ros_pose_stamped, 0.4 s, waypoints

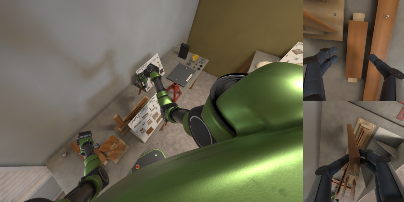R 667 -240 298, 6 16 -99, -62 -77 -16, 12, tips 0 -14 144, 12 15 146, -12 15 146. L 390 342 68, -21 -10 -97, -41 91 0, 74, tips 0 46 146, 12 -45 147, -12 -45 147. Base. Camera 94 -33 1047, 45 -25 -86, -48 -88 0
right_pose: {position: {x: 0.6670, y: -0.2402, z: 0.2984}, orientation: {x: -0.940, y: 0.331, z: -0.004, w: 0.084}}
right_gripper: {position: 0.0122}
right_thumb: {thumb_x: 0.0000, thumb_y: -0.0142, thumb_z: 0.1438}
right_index: {index_x: 0.0115, index_y: 0.0151, index_z: 0.1462}
right_middle: {middle_x: -0.0115, middle_y: 0.0151, middle_z: 0.1460}
left_pose: {position: {x: 0.3904, y: 0.3418, z: 0.0677}, orientation: {x: 0.206, y: -0.972, z: 0.026, w: 0.113}}
left_gripper: {position: 0.0740}
left_thumb: {thumb_x: 0.0000, thumb_y: 0.0460, thumb_z: 0.1455}
left_index: {index_x: 0.0115, index_y: -0.0449, index_z: 0.1468}
left_middle: {middle_x: -0.0115, middle_y: -0.0452, middle_z: 0.1467}
base: {forward: 0.0000, left: 0.0000, turn_left: 0.000}

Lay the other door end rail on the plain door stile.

right_pose: {position: {x: 0.6689, y: -0.2661, z: 0.2883}, orientation: {x: -0.844, y: 0.513, z: 0.144, w: 0.071}}
right_gripper: {position: 0.0006}
right_thumb: {thumb_x: 0.0000, thumb_y: 0.0139, thumb_z: 0.1278}
right_index: {index_x: 0.0115, index_y: -0.0119, index_z: 0.1323}
right_middle: {middle_x: -0.0115, middle_y: -0.0114, middle_z: 0.1330}
left_pose: {position: {x: 0.3905, y: 0.3416, z: 0.0675}, orientation: {x: 0.207, y: -0.971, z: 0.024, w: 0.113}}
left_gripper: {position: 0.0746}
left_thumb: {thumb_x: 0.0000, thumb_y: 0.0465, thumb_z: 0.1454}
left_index: {index_x: 0.0115, index_y: -0.0451, index_z: 0.1464}
left_middle: {middle_x: -0.0115, middle_y: -0.0451, middle_z: 0.1462}
base: {forward: -0.0001, left: 0.0000, turn_left: 0.000}
